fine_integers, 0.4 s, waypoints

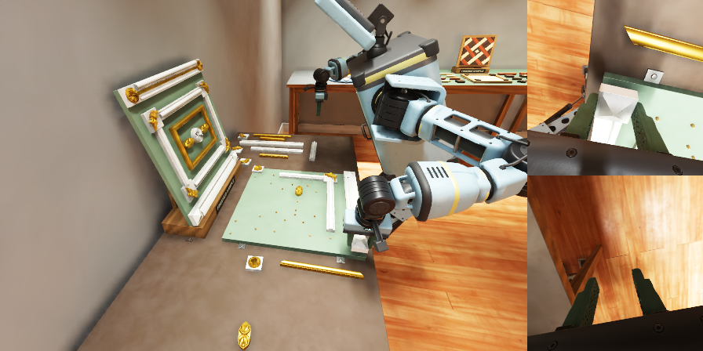R 299 -452 98, 1 0 -100, 3 -100 0, 44. L 148 521 54, 0 -22 -98, 100 -1 0, 44. Base. Camera 285 1068 623, 20 -82 -54, -98 -21 -5
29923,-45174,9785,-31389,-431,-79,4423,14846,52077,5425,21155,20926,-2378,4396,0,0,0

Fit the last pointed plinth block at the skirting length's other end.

29919,-45183,9769,-31388,-431,-76,4423,14870,52183,5158,20976,20947,-2462,3434,-19,14,0
